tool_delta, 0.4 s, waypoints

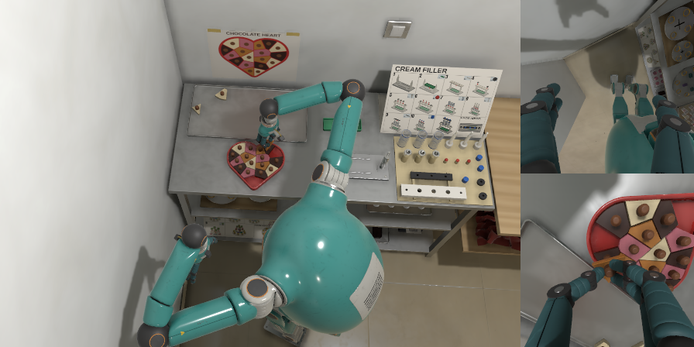R 35 1783 1016, 0 100 1, -74 1 -67, 6, tips 0 -12 145, 12 11 146, -12 12 147. L -187 1638 487, 0 100 0, 50 0 86, 126, tips 0 75 145, 12 -74 147, -12 -74 147. Base. Camera 2661, 0 90 44, 100 0 0

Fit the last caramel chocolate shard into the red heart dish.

R543609498499501457494t500509497i500494498m500492497 L500500500 B500500500
